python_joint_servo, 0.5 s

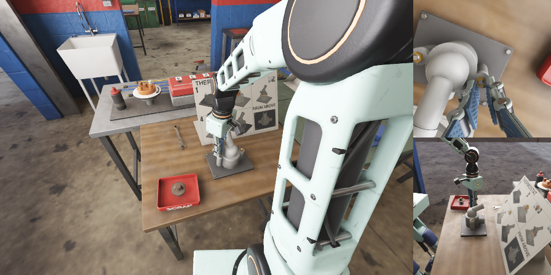R joints -4 14 7 117 -2 50 140, 428 77 958, 0 0 -100, -80 60 0, 12. Torso joints 321. Base. Camera 1 134 1460, 71 -1 -71, -2 -100 0
arm.servo_j([-0.077, 0.237, 0.126, 2.038, -0.036, 0.872, 2.442])
arm.gripper.move(0.012)
torso.move(0.321)
base.move(0.000, 0.000, 0.000)

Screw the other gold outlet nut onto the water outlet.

arm.servo_j([-0.090, 0.237, 0.116, 2.038, -0.043, 0.871, 2.490])
arm.gripper.move(0.027)
